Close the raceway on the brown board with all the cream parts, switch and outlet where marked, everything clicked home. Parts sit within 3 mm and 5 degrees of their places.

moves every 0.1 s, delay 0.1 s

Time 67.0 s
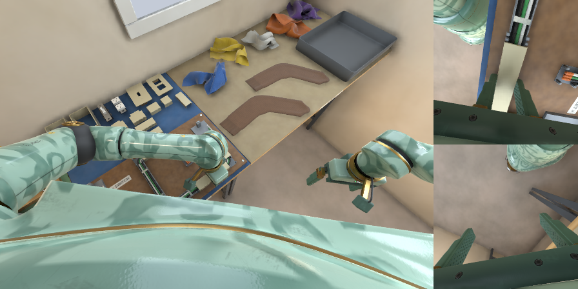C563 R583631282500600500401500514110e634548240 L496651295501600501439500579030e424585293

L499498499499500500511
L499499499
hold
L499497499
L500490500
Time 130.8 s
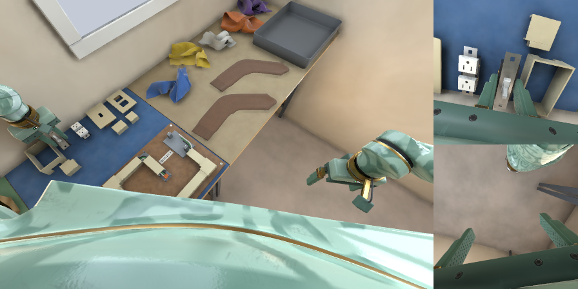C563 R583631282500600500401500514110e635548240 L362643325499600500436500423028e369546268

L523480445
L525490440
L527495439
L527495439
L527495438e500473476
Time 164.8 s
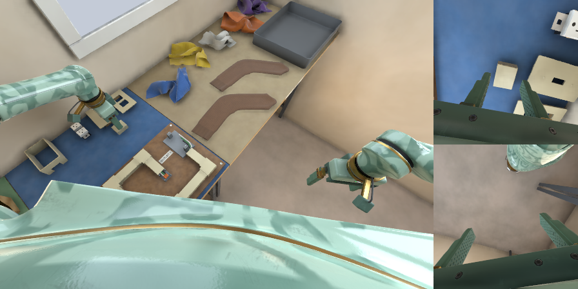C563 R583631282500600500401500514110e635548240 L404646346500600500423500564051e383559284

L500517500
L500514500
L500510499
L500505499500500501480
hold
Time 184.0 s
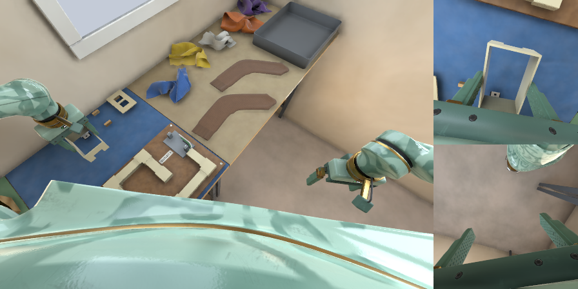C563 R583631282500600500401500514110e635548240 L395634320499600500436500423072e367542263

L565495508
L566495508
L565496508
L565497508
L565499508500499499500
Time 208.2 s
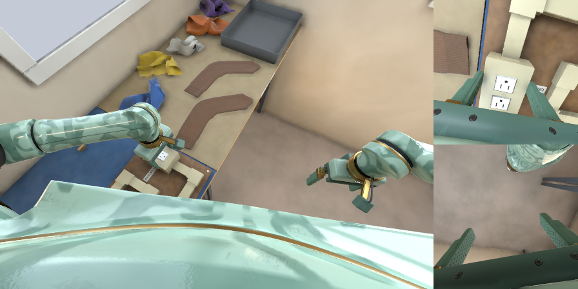C563 R583631283500600500401500514110e635548241 L456644310500600501450501413073e390572283

L500497499
hold
hold
hold
L500498500500500500511
hold
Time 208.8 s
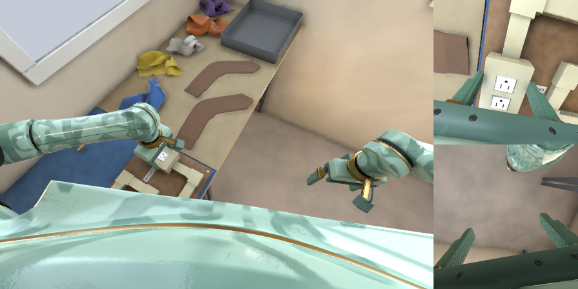C563 R583631282500600500401500514110e635548240 L455643309501600501451501413073e390572282

hold
L500496500
L500483500
L500467500
L500459499
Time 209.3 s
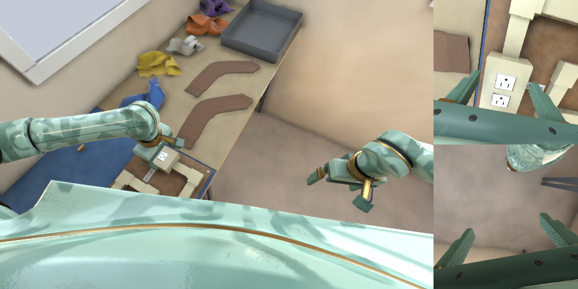C563 R583631282500600500401500514110e635548240 L456640310501600501450501413084e389571283

L500460500
L500469500
L500477500
L501482500e498483510
L502482500500501500500e498463520
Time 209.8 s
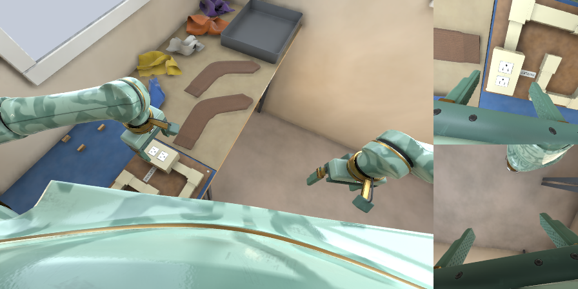C563 R583631282500600500401500514110e635548240 L456622309501600501450501413084e386563286

L500485500500500500500e498454522
L498491500e499469513
hold
hold
L500500500
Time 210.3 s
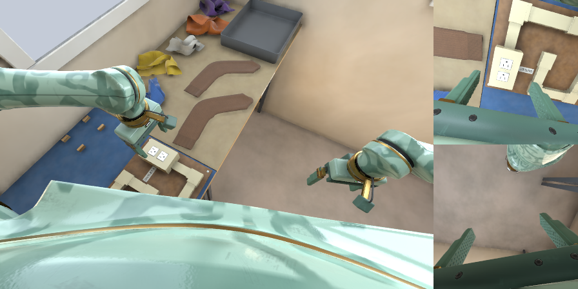C563 R583631282500600500401500514110e635548240 L455616309500600501450501413084e385548293

hold
hold
hold
hold
hold
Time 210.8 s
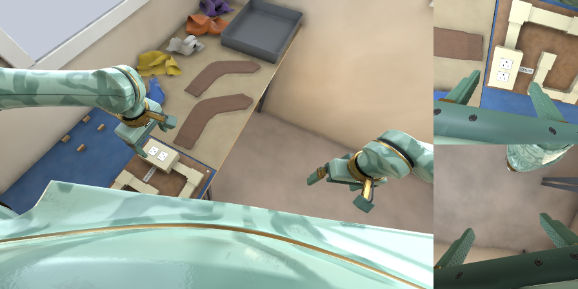C563 R583631282500600500401500514110e635548240 L455616309501600501450501413084e386548293

hold
hold
hold
hold
hold
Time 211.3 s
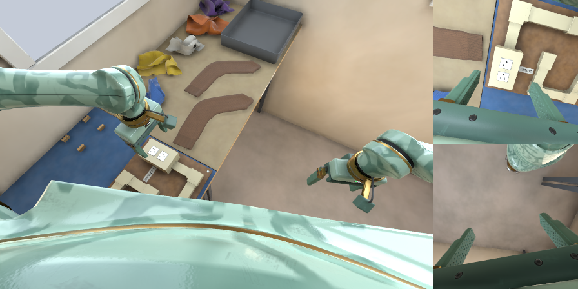C563 R583631282500600500401500514110e635548240 L455616309501600501450501413084e386548293

done
